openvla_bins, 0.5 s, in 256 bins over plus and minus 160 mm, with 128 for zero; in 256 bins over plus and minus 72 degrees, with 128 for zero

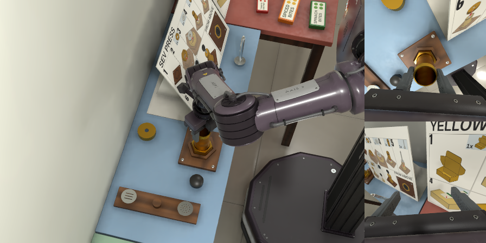R 181 -534 1853, -65 68 33, -32 -65 69, 110. L 62 33 1618, 0 52 85, 77 -54 34, 47. Camera 1500, 1 -53 -85

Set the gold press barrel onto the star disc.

128 128 128 128 128 128 255 127 128 128 128 179 211 94
